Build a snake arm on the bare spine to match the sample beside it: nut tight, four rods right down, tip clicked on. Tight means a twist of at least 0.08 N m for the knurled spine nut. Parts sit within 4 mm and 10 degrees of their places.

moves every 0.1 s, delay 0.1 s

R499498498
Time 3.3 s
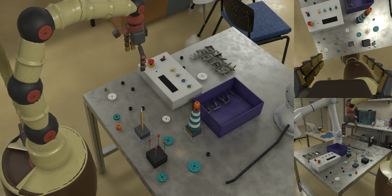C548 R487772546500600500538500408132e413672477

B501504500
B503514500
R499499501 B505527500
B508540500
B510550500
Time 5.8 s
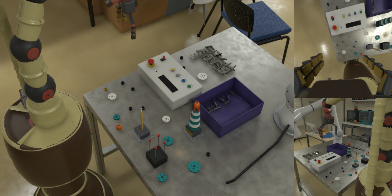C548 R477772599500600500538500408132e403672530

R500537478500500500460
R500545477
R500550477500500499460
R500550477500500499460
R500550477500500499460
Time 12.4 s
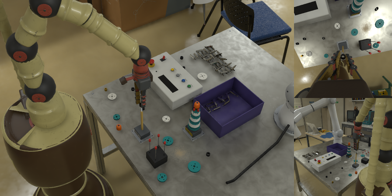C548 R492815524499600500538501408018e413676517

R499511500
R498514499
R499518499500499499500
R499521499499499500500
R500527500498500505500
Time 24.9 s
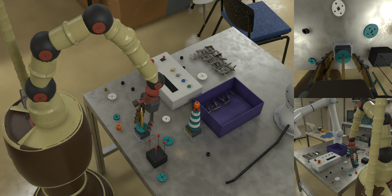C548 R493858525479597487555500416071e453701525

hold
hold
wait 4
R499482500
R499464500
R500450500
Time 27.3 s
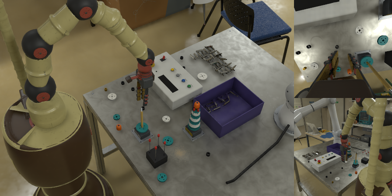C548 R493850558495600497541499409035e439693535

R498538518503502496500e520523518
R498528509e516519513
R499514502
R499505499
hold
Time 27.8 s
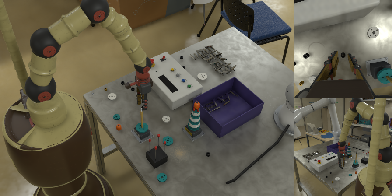C548 R493865565499600500539500408035e448703543

hold
hold
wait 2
R501499499
hold
hold
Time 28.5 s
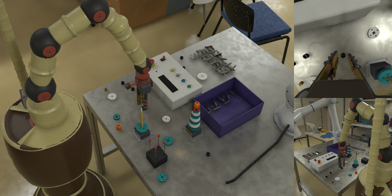C548 R493866565499600500539500408035e448703543

R499498498
hold
R499500499
R499504499
R500507499500500500478
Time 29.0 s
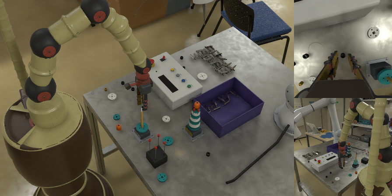C548 R493866565499600500539500408035e449703543

R500507499
R500504499
hold
hold
hold
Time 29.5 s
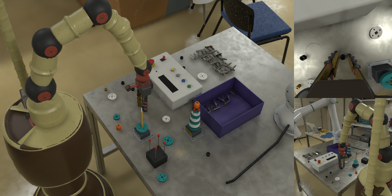C548 R493869565499600500539500408031e450706544

hold
hold
hold
R499485498
R499471497500501500494
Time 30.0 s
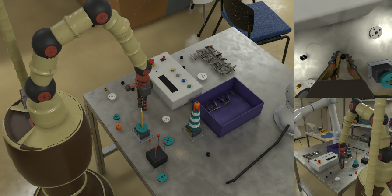C548 R493869564499600500539500408018e450706544

R500458492
R499454486500500500500
R499453480
R500455475
R500457470
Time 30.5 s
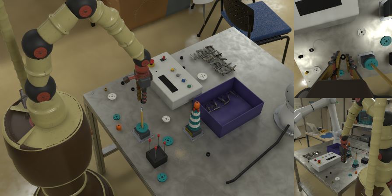C548 R493847558500600501538501408018e438692536

R500459468
R499460467
R500460467
R499460467
R500460467
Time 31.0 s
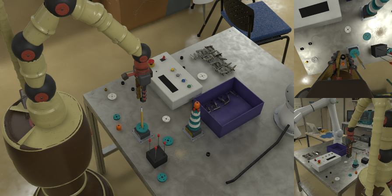C548 R493826542500600501538501408018e423681524

R499461465
R499466465
R499486472
R500506480
R500511490
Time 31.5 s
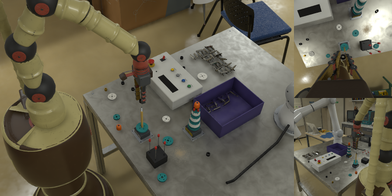C548 R492812526499600501538501408018e411676517

R500504497
hold
R498498499
hold
hold
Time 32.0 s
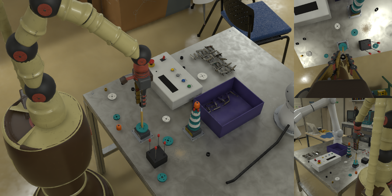C548 R492814524499600500538500408018e413677517

R500502500
R499506500
R498509499
R498511499
R499515499
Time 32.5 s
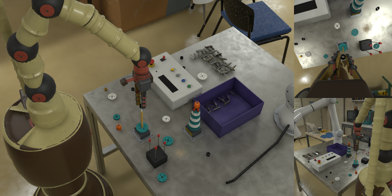C548 R492818524499600500538500408018e415677517

R500519499
R500523499499500502500
R500526500498500504500
R500532500496500508500
R501538500495500511500
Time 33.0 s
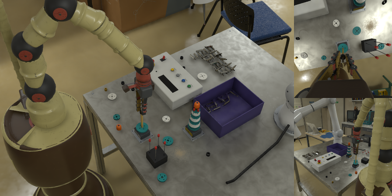C548 R492830524494600498538500408018e425681518

R501540500495500512500
R501539500495500510500
R500534499497500505500
R499528499499500501513
R499518499
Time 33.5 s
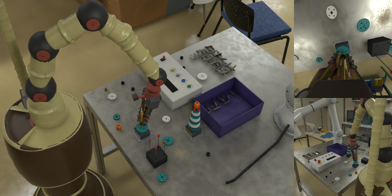C548 R493851525477597491538500408018e449696523

R499509499
R499503499
hold
hold
hold
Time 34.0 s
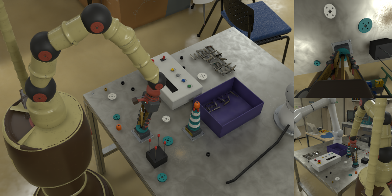C548 R493855524477597491538500408030e452699523

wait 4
R499498500
hold
hold
hold
R499483500
R499466500
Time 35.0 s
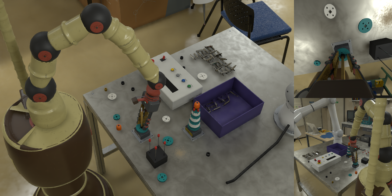C548 R493855525477597491538500408031e452699523

R499452500
R498447500
R499444501500500501500
R502444503
R509449510500499500500
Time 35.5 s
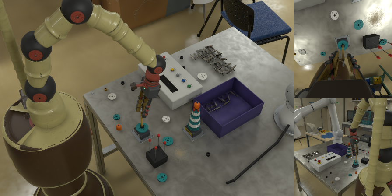C548 R493829525478597491538500408031e437687521

R517456520501499499540
R526472531501499498540
R532489538501499497540
R534503541502499497540
R534509541502499497540
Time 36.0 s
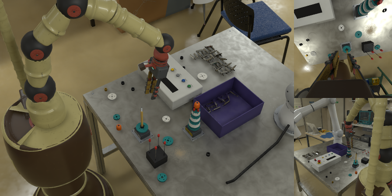C548 R506814539482598492540500408031e434684525

R533512540502499496540
R532513540503499495500
R532513540503498495500
R533514540503498496500
R534514540503499496500
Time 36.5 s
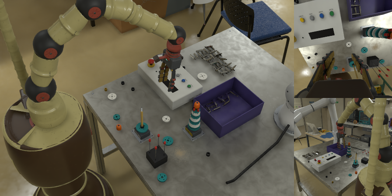C548 R524821561488599494543500410068e447693535

R534515539502499495500
R534514539502498495500
R533514539503498495500
R533513540503499495500
R533514539503499495500
